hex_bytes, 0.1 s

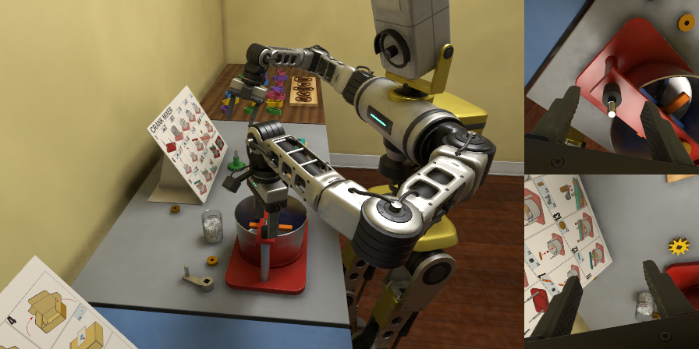R -72 460 1109, -30 94 -15, 94 27 -19, 64. L 8 512 643, 0 100 0, -38 0 92, 64. Base. Camera 705, 0 52 86, 100 0 0

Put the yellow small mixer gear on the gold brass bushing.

7BB8B18ED7AE7D28406B68097E97487F281E8006C0800800800
